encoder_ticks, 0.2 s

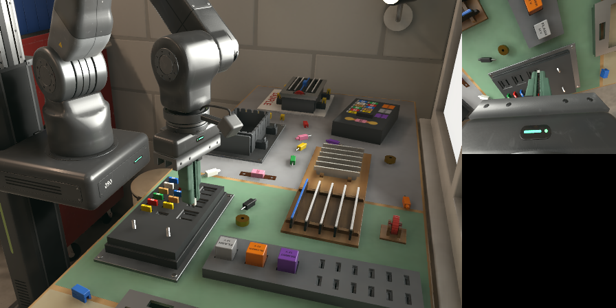R joints 20 34 101 0 45 -5, 433 -206 95, 1 0 -100, -26 -97 0, 4. Torso joints 419. Base. Camera 697 -773 466, -29 85 -43, 95 33 0
2278,2429,3194,2051,2563,1986,4,419,0,0,2048

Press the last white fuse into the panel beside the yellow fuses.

2289,2399,3272,2046,2521,1830,0,419,0,0,2048
